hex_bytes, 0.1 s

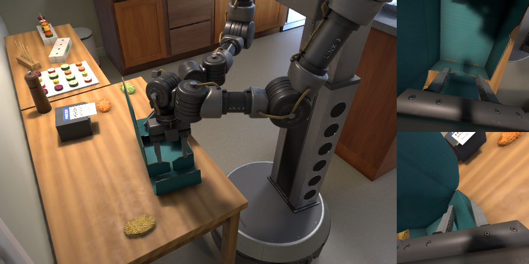R -177 646 816, -69 68 -24, -2 32 95, 38. L -89 637 645, 2 99 -13, 96 2 29, 64. Base. Camera 707, -1 65 76, 100 2 0

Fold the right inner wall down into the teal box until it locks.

7F180B8377F87F173CAEF8008008008008008006AD800800800
